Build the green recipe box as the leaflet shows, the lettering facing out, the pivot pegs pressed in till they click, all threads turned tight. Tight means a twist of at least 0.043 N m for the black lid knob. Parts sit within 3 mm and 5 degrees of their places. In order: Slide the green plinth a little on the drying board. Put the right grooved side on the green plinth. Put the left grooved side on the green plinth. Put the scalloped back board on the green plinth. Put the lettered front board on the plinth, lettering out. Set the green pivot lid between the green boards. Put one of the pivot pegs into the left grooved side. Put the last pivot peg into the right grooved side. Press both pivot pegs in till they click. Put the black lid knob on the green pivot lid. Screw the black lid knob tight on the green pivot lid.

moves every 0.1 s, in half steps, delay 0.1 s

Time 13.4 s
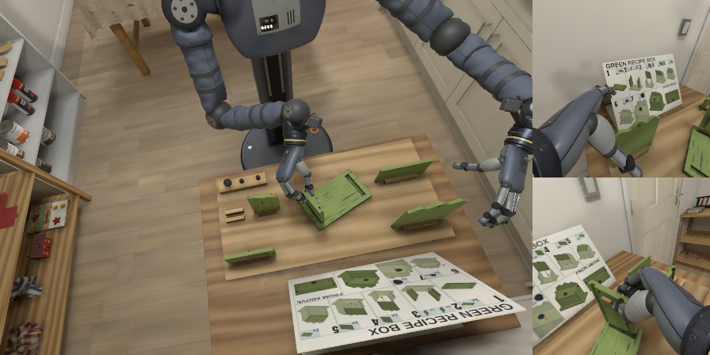C565 R506683316546565440423495436005t516535624i522556625m504553625r487550622l473552610e439690394 L599671309437576483499521598096t515531612i521376612m504376614r487375610l470380589e609653416

Rt504540478
hold
Rt503540478
Rt501540478
Rt500540478
hold
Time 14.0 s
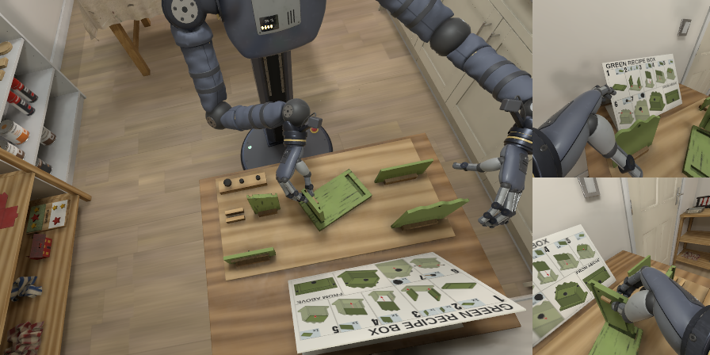C565 R506683316546565440423495436005t517535624i522556625m505553625r487550622l473552610e439690394 L599671309437576483499521598096t515531612i521376612m504376614r487375610l470380589e609653416

hold
R500500500
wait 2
R497510500506502497500
R494520497508502494500
R494524497507502493500
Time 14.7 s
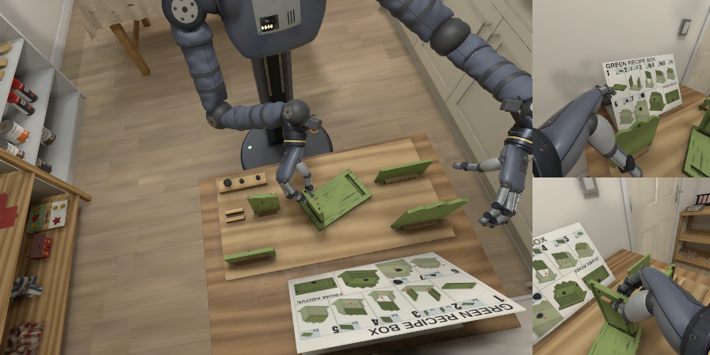C565 R506685316546566441423498437005t517535624i522556625m505553625r487550622l473552610e440690394 L599671309437576483499521598096t515531612i521376612m504376614r487375610l470380589e609653416

R496522499
R499514499501500499500e489498494
R499508499e486494483
R499504496e487494482
R499502496e490494485
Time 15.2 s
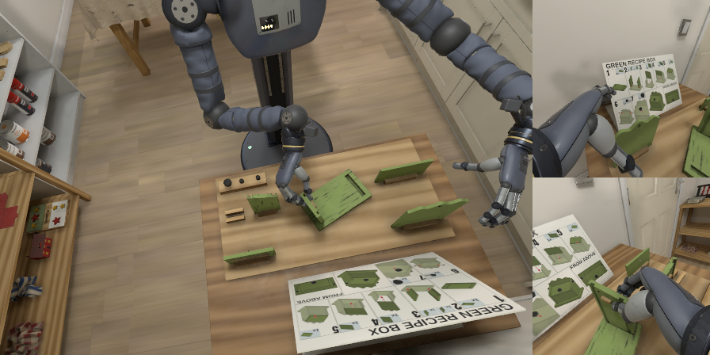C565 R506689316548567443422502437005t517535624i522556625m505553625r487550622l473552610e437690394 L599671309437576483499521598096t515531612i521376612m504376614r487375610l470380589e609653416

R501502499497500503500e493496490
R504502504494500506500
R510504510490500510500
R513506515486500511500
R514508517485502513500
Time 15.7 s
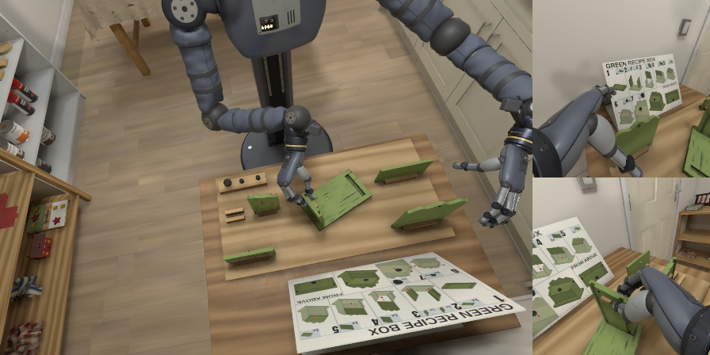C565 R507690316544566439423494437005t517535624i522556625m505553625r487549622l473552610e436690392 L599671309437576483499521598096t515531612i521376612m504376614r487375610l470380589e609653416

R513510515486502511500
R509508514489500509500
R507508513490498507500
hold
hold
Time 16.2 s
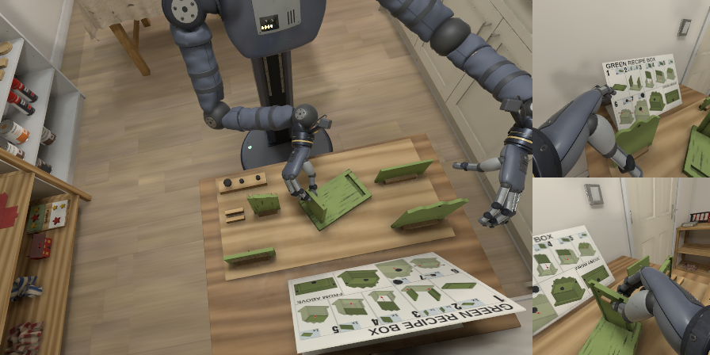C565 R509692320539562432424480439005t517535624i522556625m505553625r487550622l473552610e437690394 L599671309437576483499521598096t515531612i521376612m504376614r487375610l470380589e609653416

R500502500
hold
Rt502531486i498480491m500491495r501497498 Lt500495502i500504503m500504503r500504503l501502503
R500502500501502499500t501511497i499493498m500497499r500499500 Lt500490506i500512508m500512508r500512509l501509509
Rt500499500i501501500m500501500r500501500l500501500 L500498500500502500500t500489506i500511508m500512508r500512508l501511509
Rt499498500i502502500m500502500r500502500l500503500 Li500511507m500512507r500512508l501511509
R500500500499500501500t499497500i501503500m500503500r500503500l500504500 L499500499500500500500t500496502i500511506m500512504r500512505l500511507
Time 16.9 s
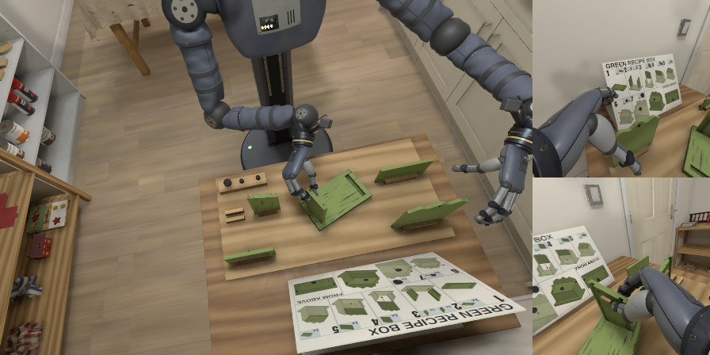C565 R509692320538562432423481439008t518533624i521557626m506554625r487550622l473552610e438691394 L599670309437576483499521598096t515522617i521385619m504386621r487385617l472390598e609653415

R497496503t499497500i501504500m500504500r500504500l500505500 Lt500497502i500511505m500512503r500512503l500511506
R493490510t498490500i500511500m500513500r500514500l500516500 L500500500t500495503i500511503m500510501r500512501
R488480521i500511500m499514500r500519500l500514500 Lt500494504i500509501m500513501r500512500l500508504
R483470528500498503500i499508500 Lt500490504i500512500m500512500r500511500l500507503
R483462528503494511500t499498500r501507500l500507500e484498493 Lt500488502i500511500m500512500r500511500l500509502
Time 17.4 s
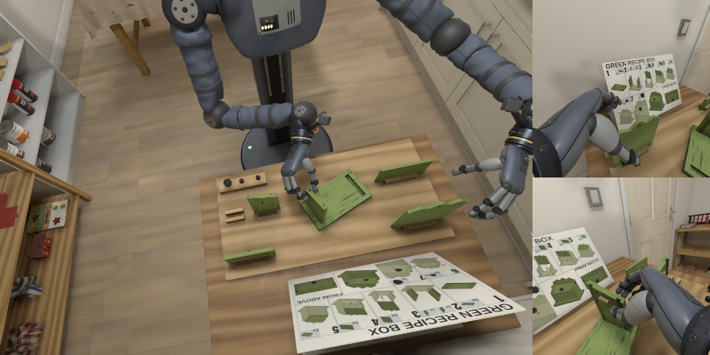C565 R508690322538562431423480439029t516524624i522568626m505567625r487565622l473567610e437691395 L599670309437576483499521598096t515514622i521403626m504404625r487404622l472405607e608653415

R485460524504488521500e486492480 Lt500487501i500511500m500512500r500512500l501515501
R485458516507482535500e488488469 Lt500489500i500511500m500512500r500512500l500512500
R485460510512478545500e492484459 Lt500489500i500511500m500512500r500512500l500505500
R482468504515476548500e491480455 Lt500489500i500510500m500505500r500505500l500504500
R480480500515474548500t500501500e487478456 Lt500489500i500505500m500504500r500504500
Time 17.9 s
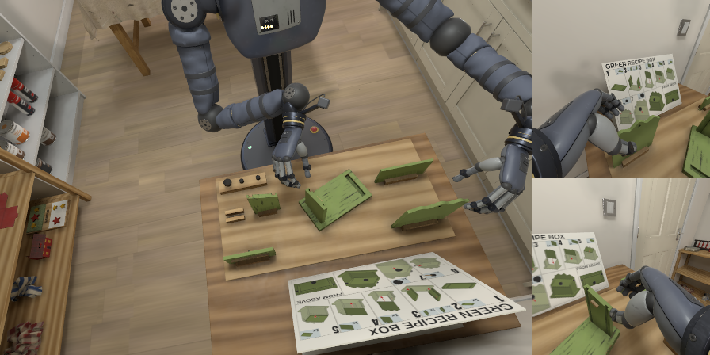C565 R503680328529574440439466429035t515522624i521571626m505571625r488572622l473574610e433689389 L599670309437576483499521598058t515496625i521421626m504424625r487423622l472422609e608653415

R479490493519474546500e487480462 L497502500t500489500i500503500
R479496490522472546500e494488480 L494506500t500499500i500502500m500501500
R479500490523472542500e494490486 L491512497t501489498i500508498m500503499
R480504489522472538500e488484475 L487514496t500496500i500501500m499500500
R479508485524470538500 L484516496503498500500t500491499i500503500m500502500
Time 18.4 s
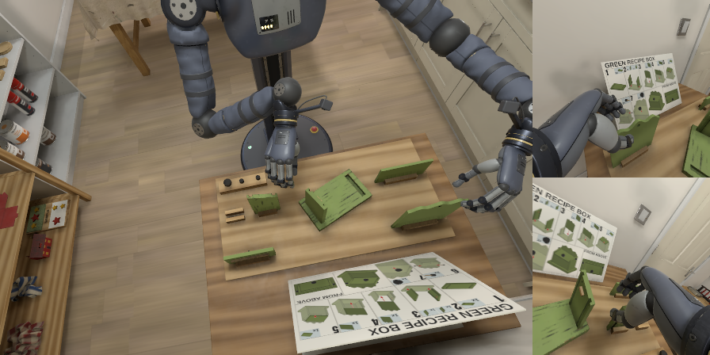C565 R497678328506591460475462411034t515522624i521571626m505571625r488572622l473574610e431684381 L598672309437576483499521598039t515483624i521430625m504428625r487427622l473425609e608653415

R477512483526468539500 L487516496t500500501i500496501m500499501
R480510483526468536500 L490512496500500500500m500499500
R481510485526468536500 L493508499
R483506486524466535500 Lt500501500
R483506486523468534500e483462461
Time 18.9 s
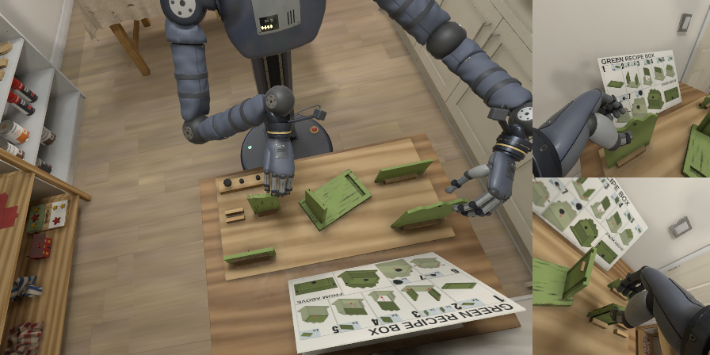C565 R490681324481596480514483402034t515522624i521571626m505571625r488572622l473574610e427678372 L595675308437576484499520598036t515479625i521428626m504428625r487427622l473425609e607655415

R483512486522472529500e481464465
R483518489519476524500 L500500500
R484520493511484514500
R487520496506492506500
R493514499501498501500
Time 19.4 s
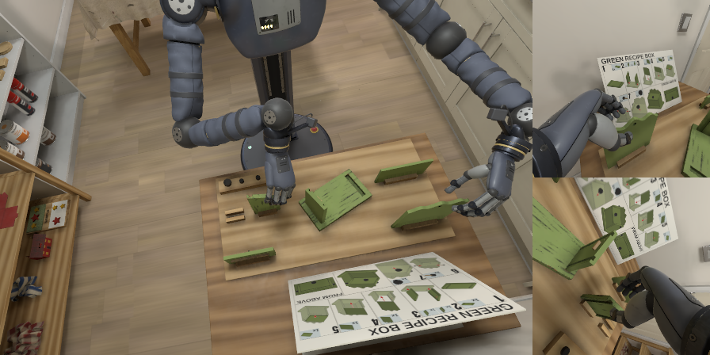C565 R485684321461592490538506408034t515522624i521571626m505571625r488572622l473574610e423671365 L595675308437576484499520598036t515479625i521428626m504428625r487427622l473425609e607655415

hold
hold
hold
hold
R497506500t500505500i500494500m499495500r500495500l500497499
R493512499
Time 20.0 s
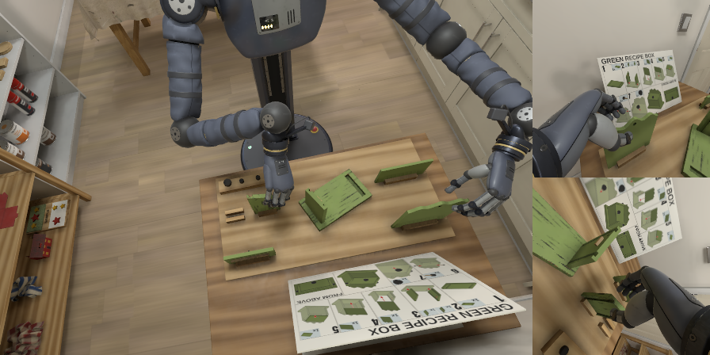C565 R484686321460591490539507408033t515523624i521571626m505571625r488571622l473574610e422671366 L595675308437576484499520598036t515479625i521428626m504428625r487427622l473425609e607655415

R490522496t500505500i500493500m500495500r500495500l500496500
R487528496t500505500i500493500m500495500r500495500l500495500
R486528497i500493500m500495500r500495500l500495500
R490522499499500499500t499504500i500493500m500495500r500495500l500495500
R496512499t499504500i500493500m500495500r500495500l500495500
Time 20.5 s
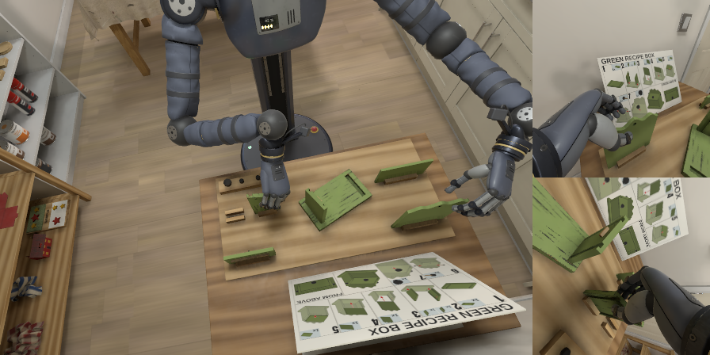C565 R481692320461591490539507408015t516531624i521560626m504562625r488563622l472566609e418673369 L595675308437576484499520598036t515479625i521428626m504428625r487427622l473425609e607655415

R497504500t500505500i500496500m500495500r500495500l500495500
Rt500500499i500498499m500494500r500494500l500495500
Rm500494500r500494500l500495500
Rm500494500r500494500l500495500
Rt501511498i499492498m500499499r500494500l500492500
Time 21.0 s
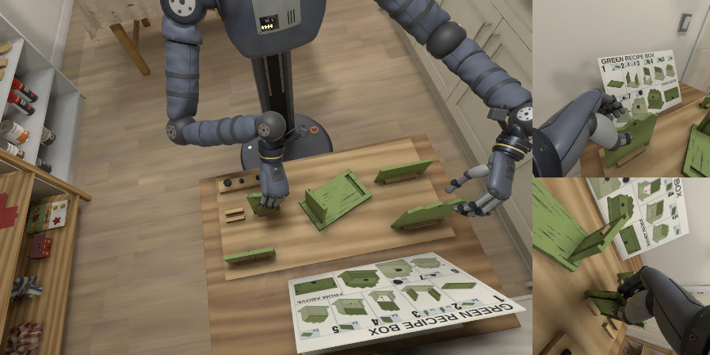C565 R481693320461591490539506408010t515530624i521557626m504554626r488554622l472558609e417673369 L595675308437576484499520598036t515479625i521428626m504428625r487427622l473425609e607655415

R500490500t503529490i499484494m501496496
R500476500t505542479i498476489m501492494
R503458503500498500500t505543476i498473486m501488493r501494497
R509446508501492501500i497472486r501491496l500499500
R524450524503478503500t504541477i497471486m500487493
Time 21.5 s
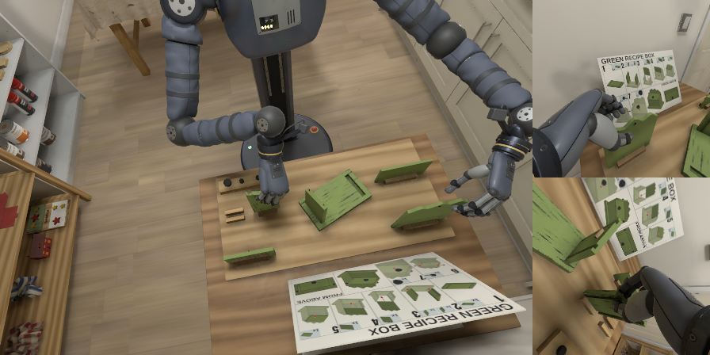C565 R481687321461591489540506409005t517535624i521557626m505554625r487550622l472551609e418672368 L595675308437576484499520598036t515479625i521428626m504428625r487427622l473425609e607655415

R541464538501466504500
R551478548501456504500m501488494r502496498
R556488552504450504500i498471485m503490495r501498499
R560494553506446506500r501497498
R563496553506444506500t503541477m503489494r501494497e521492487
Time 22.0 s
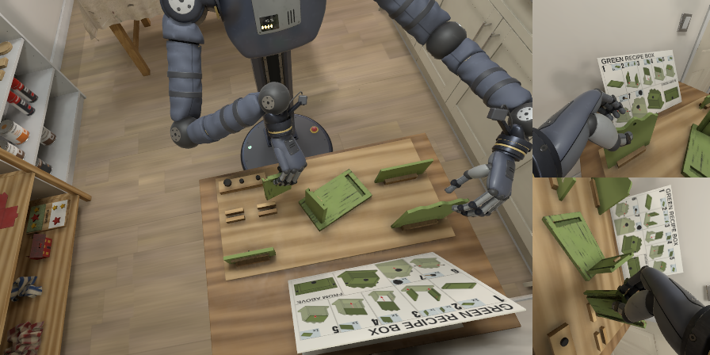C565 R494680331464590477571511430005t517535624i521557627m502553625r487549622l472550609e422670364 L595675308437576484499520598036t515479625i521428626m504428625r487427622l473425609e607655415

R563498550504444504500
R563498547504444504500
R564500543504444504500
R564502535504444504500
R564502529506444506500
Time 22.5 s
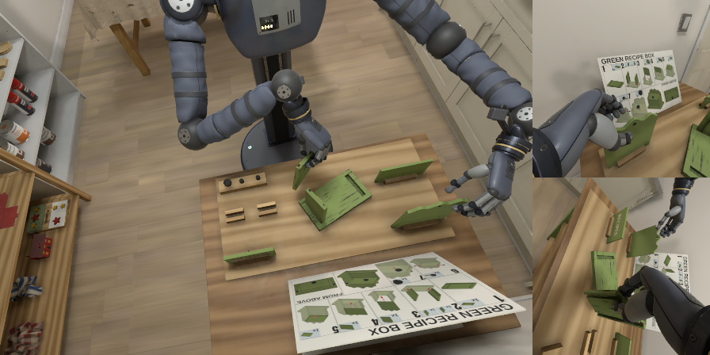C565 R511680344475590464596517476005t517535624i520557627m505553625r487548622l472550609e429668361 L595675308437576484499520598036t515479625i521428626m504428625r487427622l473425609e607655415

R564500523506444506500t501541477i498471485
R564500515504442504500
R564500509504444504500
R561500501504446504500
R562500494506448503500
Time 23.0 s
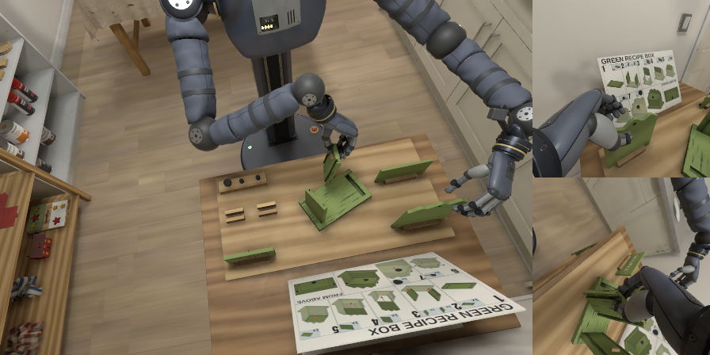C565 R530680348490590458593523528005t517535624i522557627m505553625r487548622l472550609e440663357 L595675308437576483499520598036t515479625i521428626m504428625r487427622l473425609e607655415

R563500484506446503500
R563498478504446504500
R556504477503452503500
R542510480501462501500
R524514487500478500500
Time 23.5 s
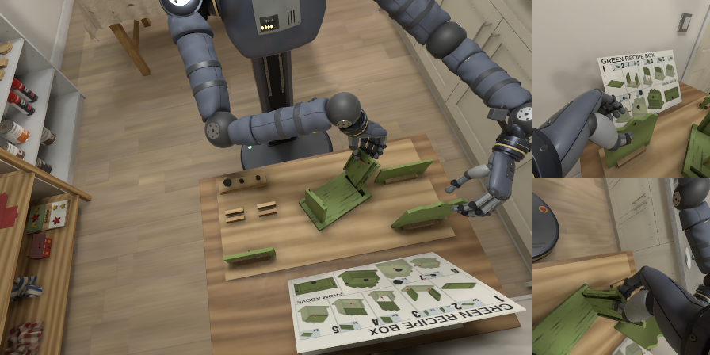C565 R547681343506592462569524568005t517535624i522557627m505553625r487548622l472550609e454654354 L595675308437576484499520598036t515479625i521428626m504428625r487427622l473425609e607655415

R508512494500492500500t500541477m499489494
R501508499
hold
hold
Rt504540478m502490495r502493496
hold
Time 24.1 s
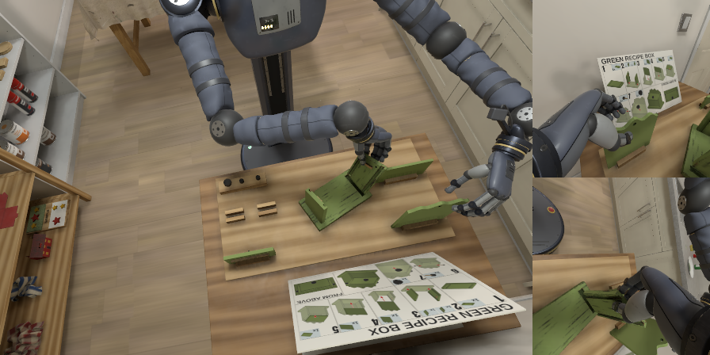C565 R549683342508592462564524573005t516535624i522557627m502553625r487549622l472550609e458653354 L595675308437576484499520598036t515479625i521428626m504428625r487427622l473425609e607655415

Rt503540478
Rt501541478r501494497
Rt500541477
hold
hold
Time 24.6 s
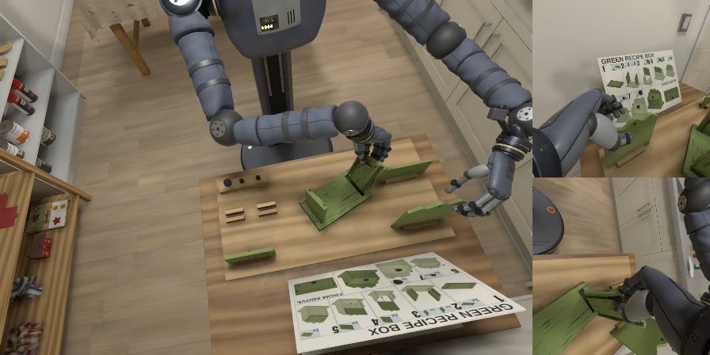C565 R549683342508592462564524573005t517535624i522557627m503552625r487548622l472550609e458653354 L595675308437576484499520598036t515479625i521428626m504428625r487427622l473425609e607655415

hold
hold
R500510500501500504500
R500522500504502507500
R501524501504502507500
R501520501
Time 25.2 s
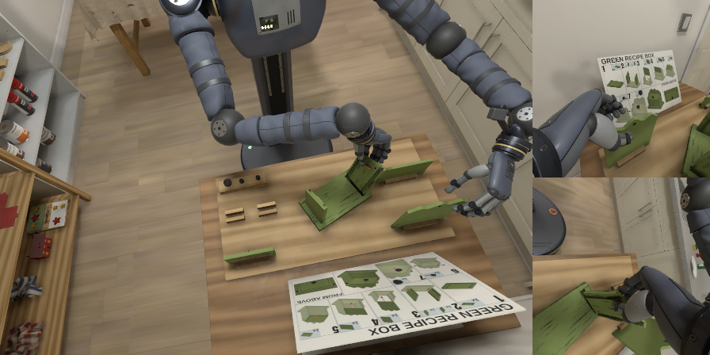C565 R549686342506593464564524573005t517535624i522557627m503553625r487548622l472550609e459653354 L595675308437576484499520598036t515479625i521428626m504428625r487427622l473425609e607655415

R503512500
R504506499e499494496
R504502499e497486492
R501500499500500497500e493490493
R491502497503500489500e476506496
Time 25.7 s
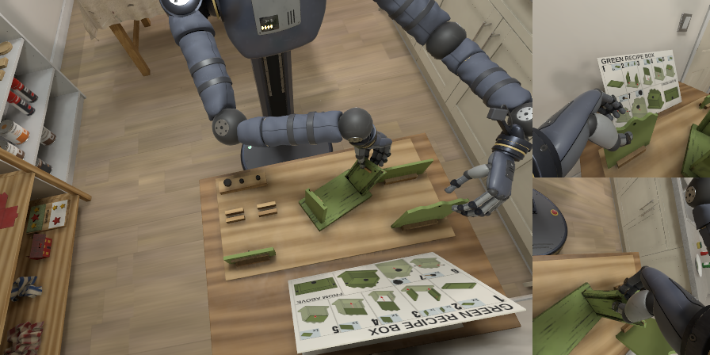C565 R550689342504593464564525573005t517535624i522557627m503553625r487548622l472550609e459652354 L595675308437576484499520598036t515479625i521428626m504428625r487427622l473425609e607655415

R482504493505500483500
R476506493505500480500
R474508495504500479500
R476510496504500482500
R482510496503500486500
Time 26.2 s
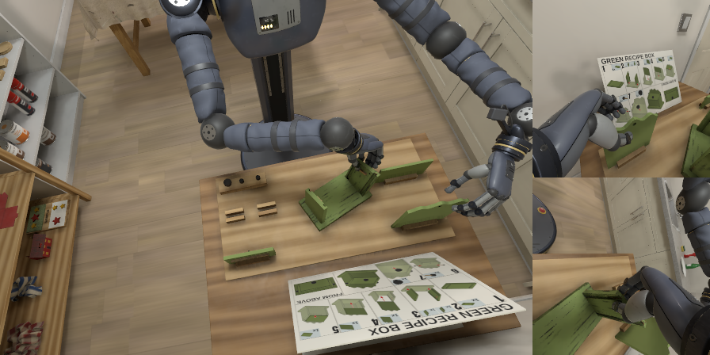C565 R546690341518593468567513573005t517535624i522557627m503553625r487549622l472550609e449657354 L595675308437576484499520598036t515479625i521428626m504428625r487427622l473425609e607655415

R490506499503498491500
hold
R500502500500500500500
hold
Rt503532485i498478490m501492496r501495498 Lt500495500i500505500m500504500r500505500l500504500
